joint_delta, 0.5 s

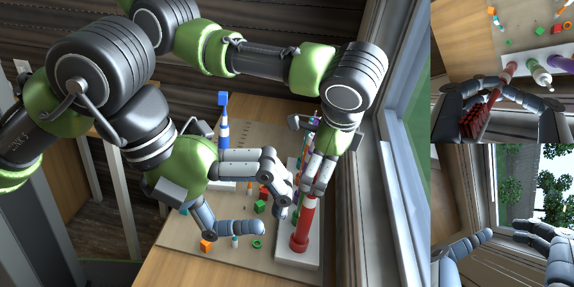R joints 10 -11 141 -1 -105 -3, 501 -300 341, 89 -15 -43, 43 -3 90, 29, tips 0 -24 129, 12 23 131, -12 23 131. L joints -32 43 51 -25 -99 -90, 607 -99 193, -18 -20 -96, 44 86 -26, 0, tips 0 7 127, 12 -11 132, -12 -5 128. Torso joints 763. Base. Camera 446 -545 623, -4 80 -60, 100 5 1

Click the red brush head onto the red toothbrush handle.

R500500500500500500501t500500500i500500500m500500500 L500499500501501500512t500511501i500490500m500488501 B500500500
